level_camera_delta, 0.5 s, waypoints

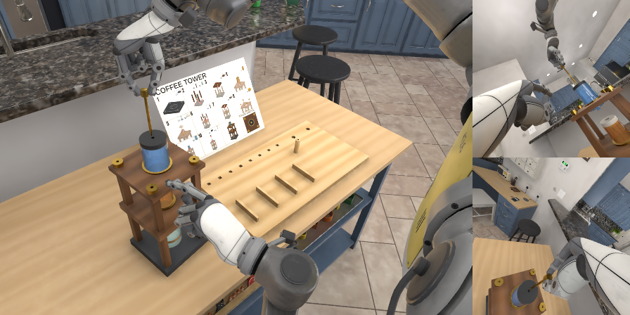R -174 332 590, 0 100 0, -100 0 -4, 3, tips 16 36 134, 18 63 135, 7 48 68, -11 46 60. L -91 507 416, -75 50 44, 43 87 -25, 0, tips 27 -85 102, 31 -118 131, 5 -44 70, -11 -40 63. Base. Camera 836, 2 65 76, 100 -2 0

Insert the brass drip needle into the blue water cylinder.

R500510502500500499497t503513496i502489496m500500500r500500500 L500500500t500500500i499501501m500500499r500500500 B500500500
